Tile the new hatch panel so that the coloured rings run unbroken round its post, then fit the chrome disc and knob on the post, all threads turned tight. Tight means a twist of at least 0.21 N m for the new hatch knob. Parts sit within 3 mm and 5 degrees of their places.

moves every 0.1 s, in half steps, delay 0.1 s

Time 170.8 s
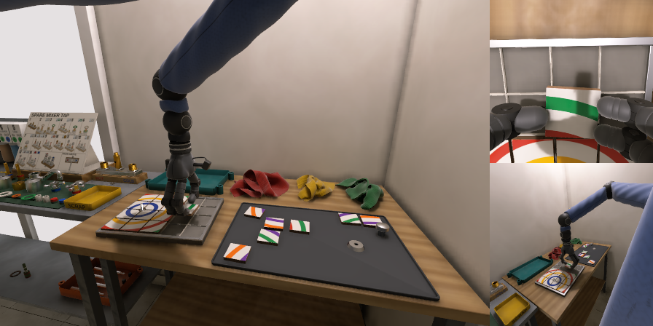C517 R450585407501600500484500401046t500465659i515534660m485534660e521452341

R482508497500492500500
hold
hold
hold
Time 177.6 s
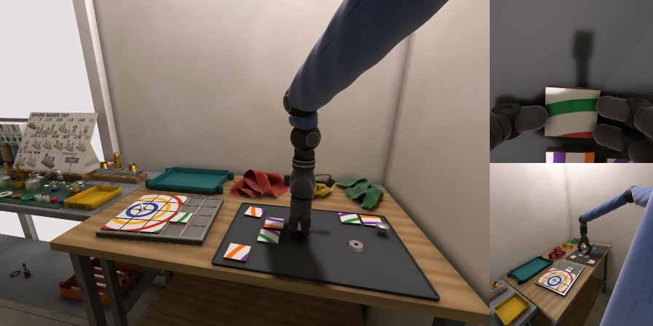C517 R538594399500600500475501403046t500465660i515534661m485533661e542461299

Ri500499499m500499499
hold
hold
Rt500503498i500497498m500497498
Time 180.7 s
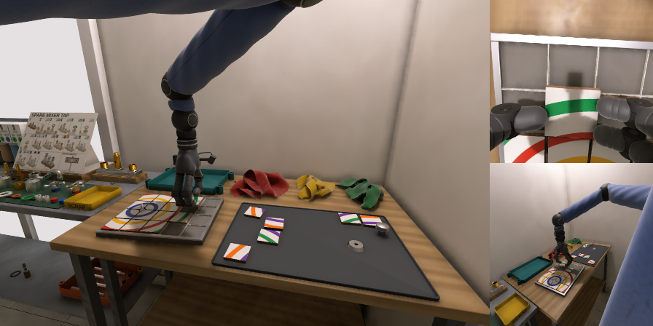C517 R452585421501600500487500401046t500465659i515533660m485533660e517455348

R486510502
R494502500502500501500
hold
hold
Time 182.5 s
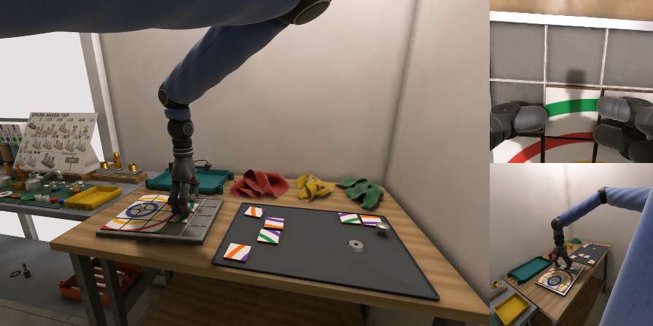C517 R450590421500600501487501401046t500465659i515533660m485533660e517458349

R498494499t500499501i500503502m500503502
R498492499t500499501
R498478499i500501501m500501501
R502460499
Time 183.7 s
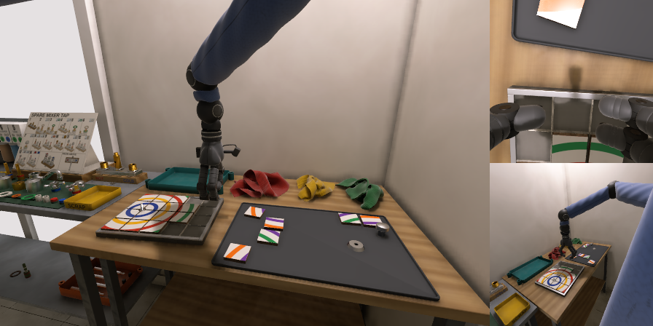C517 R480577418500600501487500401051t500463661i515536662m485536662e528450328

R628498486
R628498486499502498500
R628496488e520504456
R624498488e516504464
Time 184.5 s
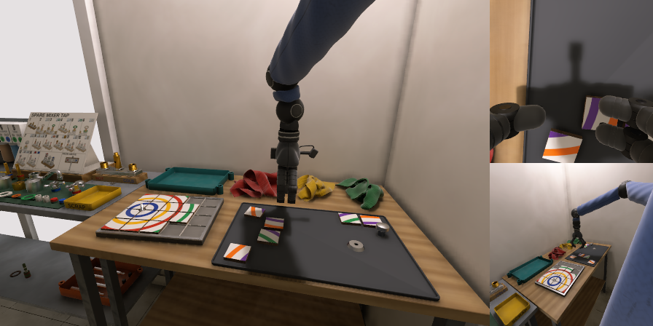C517 R536577413500600500485500401051t500463661i515536662m485536662e537452310

R628504488
R622516488501502498500
R612530489e509552510
R593540491e507558517
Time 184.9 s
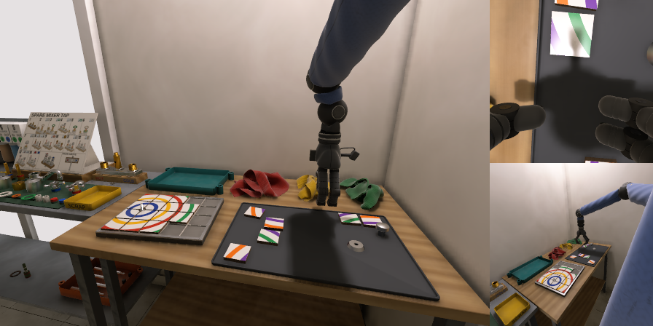C517 R564580410499600500484500401051t500463661i515536662m485536662e538458310

R567540492e503548522
R541530498
R520518498
hold
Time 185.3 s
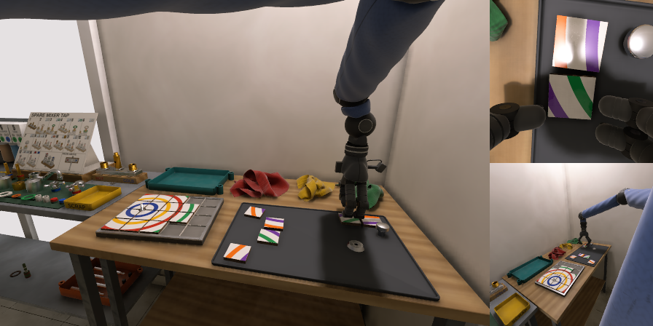C517 R578588409499600500483500401051t500463661i515536662m485536662e539464312

R498498499499502498500
hold
hold
R498508501
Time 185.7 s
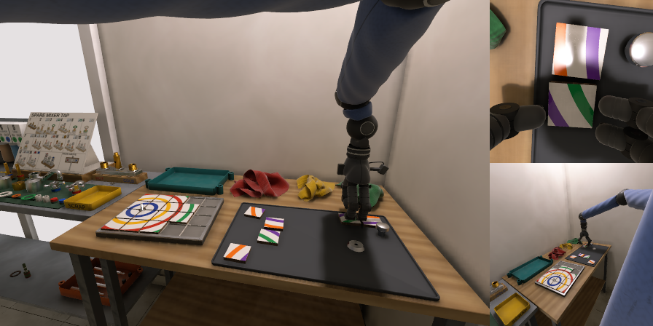C517 R578589409500600500483500402051t500463661i515536662m485536662e539464312

R498516501
R498518499
R498512501
R496508499
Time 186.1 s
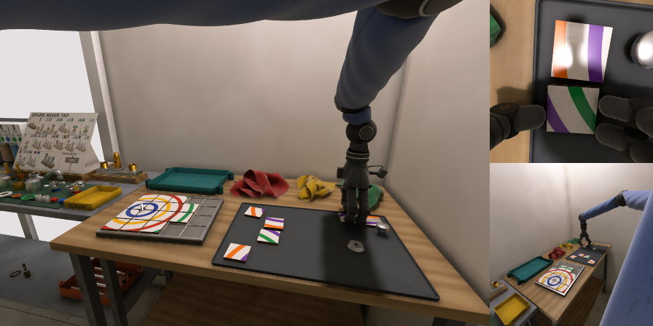C517 R578593409500600500483500402051t500463661i515536662m485536662e539467313

R496504499
hold
hold
hold
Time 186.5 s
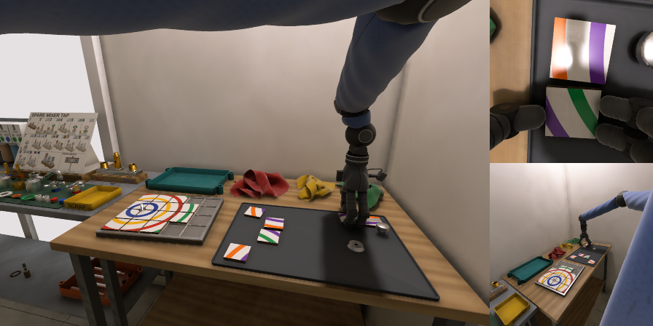C517 R578594409500600500483500402051t500463661i515536662m485536662e539467313

Rt500505497i500495498m500495498
hold
hold
Rt500499500i500501500m500501500
Rt500501499i500500501m500500501
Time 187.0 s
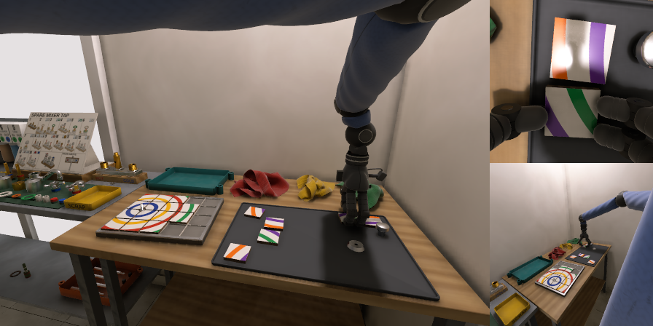C517 R578594409500600500483500402045t500465659i515533661m485533661e539467313

hold
Rt500503498i500498498m500498498
hold
Rt500503499
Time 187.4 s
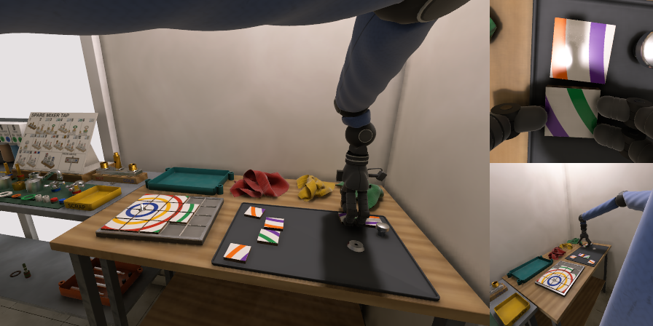C517 R578594409500600500483500402046t500465659i515533660m485533660e539467313

hold
Rt500504499i500497500m500497500
R498494499
R498488501t500505498i500496499m500496499
R496472501
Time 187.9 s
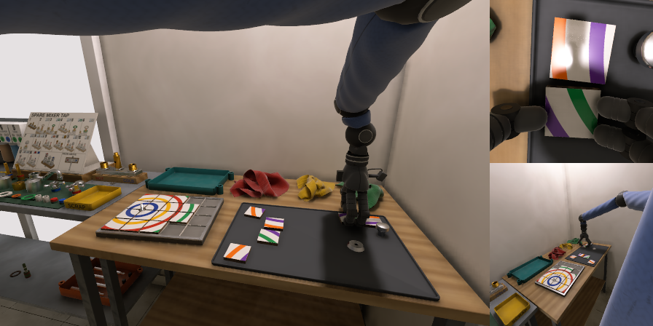C517 R578594409500600500483500402046t500465659i515534660m485534660e539467313

R492446500500502500500
R480432502500506500500
R460434506500512500500
R437450513500522500500
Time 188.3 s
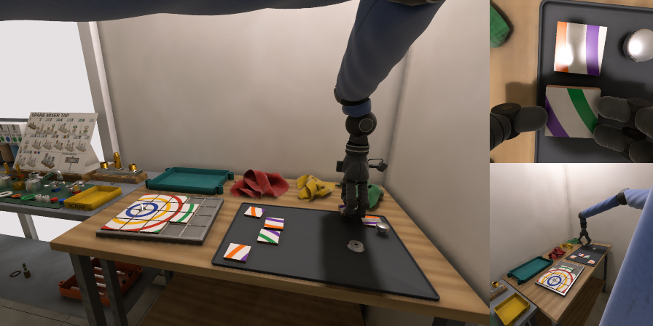C517 R576583410500600500479501402046t500465659i515534660m485534660e539461310

R412466518500530500500
R390480523498536501500e495498512
R376490525498542501500e494504521
R371496529500544500500e494510523
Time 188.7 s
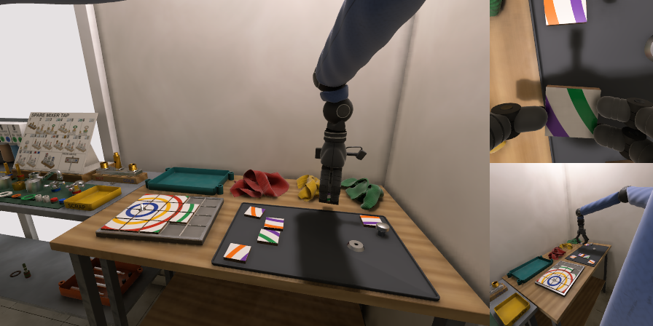C517 R556577414501600500457501410046t500465659i515534660m485534660e538459310

R366498528501544502500e492514530
R366498526501544502500e484496538
R368498527499546502500e478486546
R368496527499546502500e478494551
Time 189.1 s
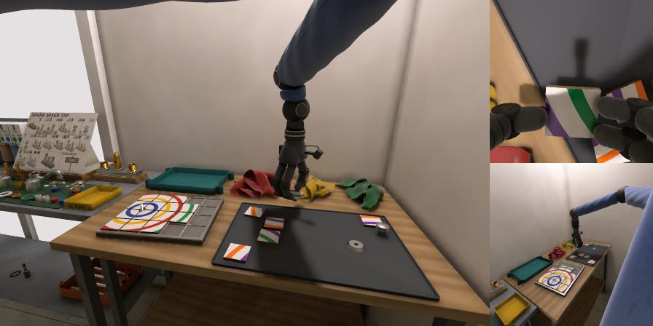C517 R528577420501600500430501429046t500465659i515534660m485534660e535458317

R366496528501544502500e478502551
R370498525501544502500e469488557
R368496527501544502500e465488563
R370496527501544502500e467502562
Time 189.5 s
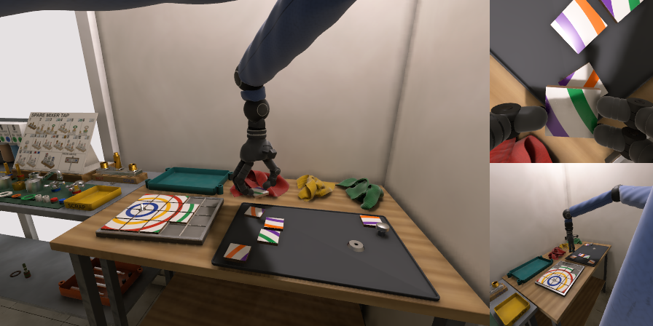C517 R501577426501600500410501456046t500465659i515534660m485534660e529455329

R368498527501546502500e460502568
R372504526499544502500e451490573
R374514526499542502500e451504573
R382526523500540500500e458528569
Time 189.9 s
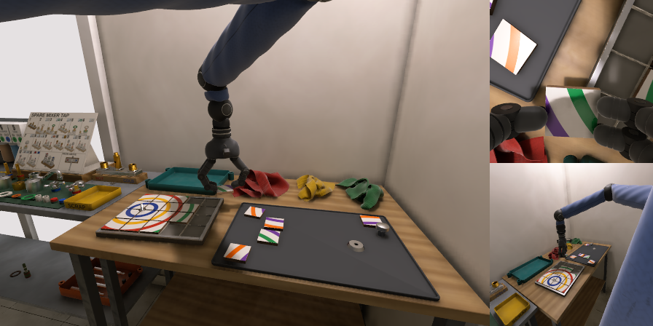C517 R473578432501600499401500487046t500465659i515534660m485534660e519454345

R401536519500534500500e464540561
R427534514501526502500
R452526508501516502500
R472514504502508501500
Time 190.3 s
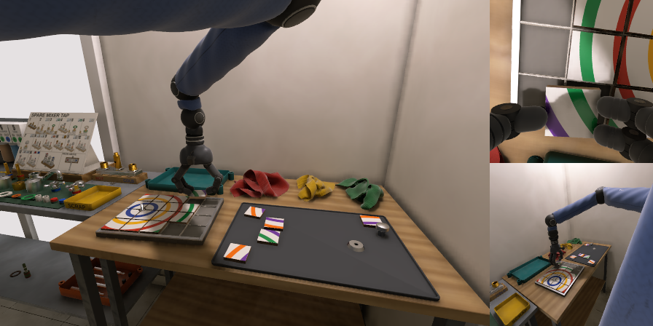C517 R454586436500600499401501511046t500465659i515534660m485534660e513460355

hold
R496498499500500500500
hold
R498498499500500500500
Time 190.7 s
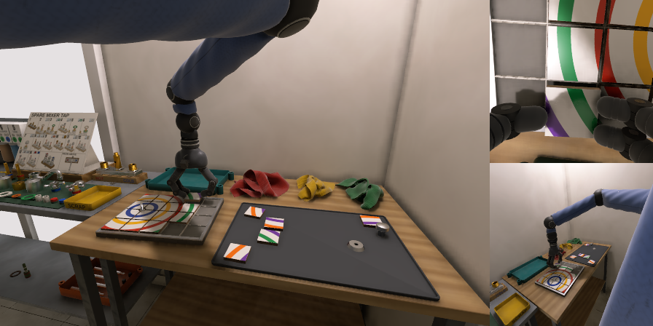C517 R452587436500600499401500513046t500465659i515534660m485534660e512461356

R499500498
R500506500
R500510500
R498510499
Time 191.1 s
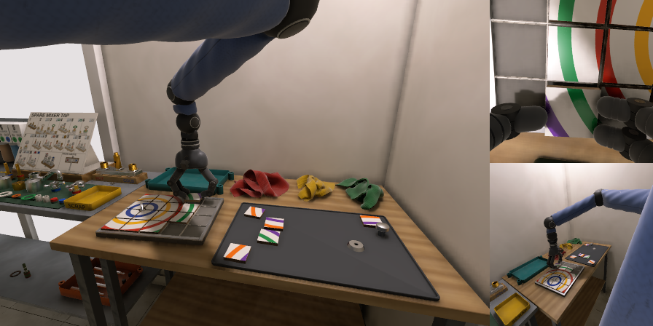C517 R452588436500600500401500513046t500465659i515534660m485534660e513463356

R498506499
R498502499
hold
R498498501
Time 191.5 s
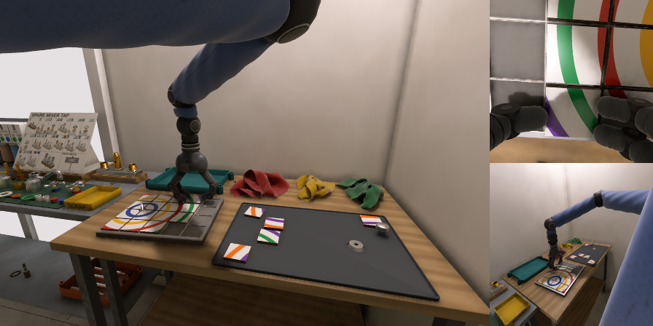C517 R452590436500600500401500513046t500465659i515534660m485534660e513463356

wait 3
Rt500503499i500498499m500498499
R498496499t500501500i500499500m500499500
Rt500499501i500502501m500502501
R498494499t500498503
R498492499t500499500i500502502m500502502
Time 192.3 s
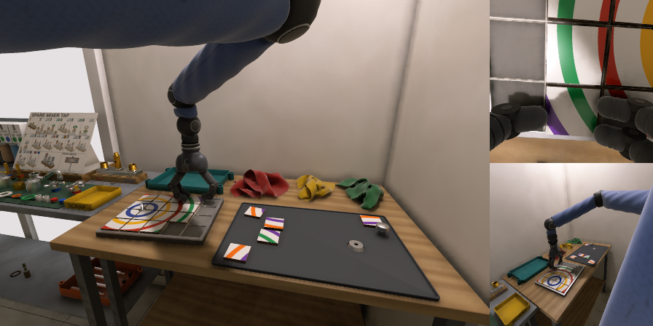C517 R452590436500600500401500513048t500464660i515535661m485535661e513463356

R498490499t500499501
R498480499
R499460498500502500500t500499501
R510450491e506468484
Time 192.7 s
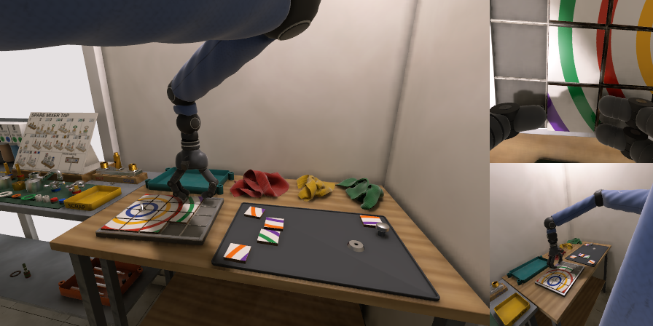C517 R453585436500600500401500513050t500463661i515536662m485536662e513461355

R525452478
R543464462500502500500
R562476448500504500500
R579486436
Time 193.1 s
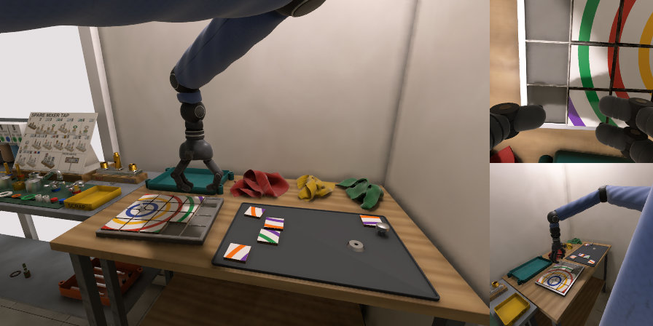C517 R462578429500600500401500515050t500463661i515536662m485536662e520455344

R585492428498504501500e554496415
R588496425498506499500e551494412
R590496425499506498500e551502405
R590498425500504500500e550510401
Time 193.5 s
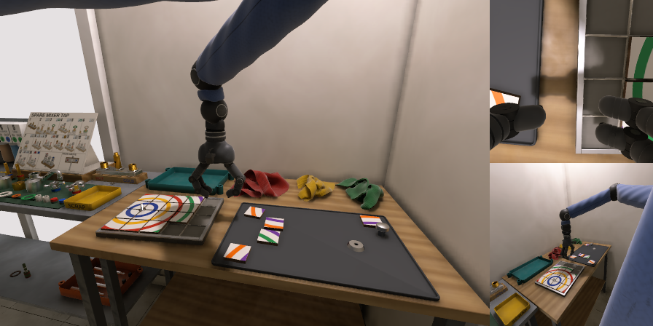C517 R481577413500600500402500518050t500463661i515536662m485536662e532454324

R592498424498504501500e545510401
R590506425498506499500e538510405
R590520425499506498500e534518406
R582532433499504498500e530526418
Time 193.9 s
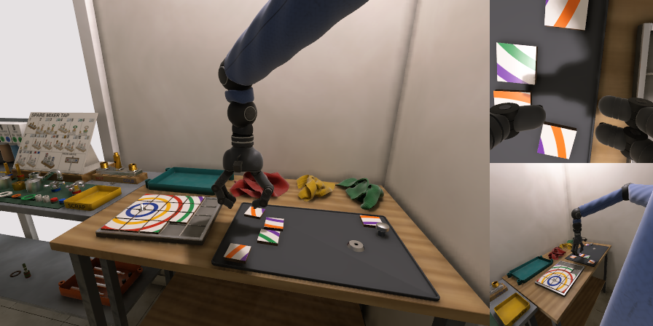C517 R501579397500600500402500522050t500463661i515536662m485536662e540457302

R569540444499504498500e523530437
R550538458
R531530472
R514518485
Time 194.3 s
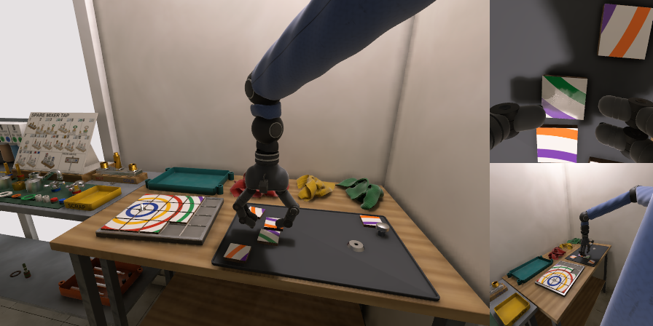C517 R513588387500600500403500524050t500463661i515536662m485536662e544462291

R503506495500502500500
hold
hold
R498506501
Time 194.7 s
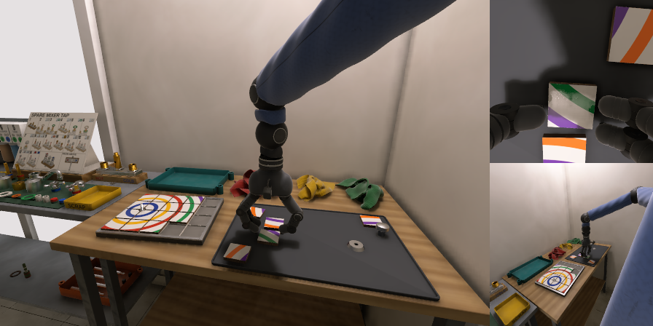C517 R514589386500600500403500525050t500463661i515536662m485536662e544463290

R498514501
R496518499
R496514499
R498510499
